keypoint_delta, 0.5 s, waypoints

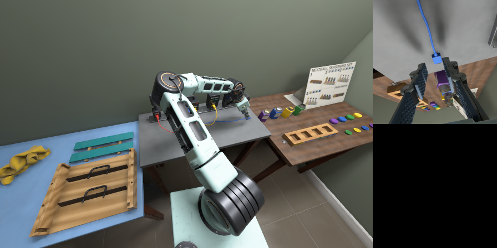R 381 575 564, 56 82 15, -24 -1 97, 33. Camera 640, 0 77 64, 100 0 0

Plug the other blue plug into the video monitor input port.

R532531515499499496500500497
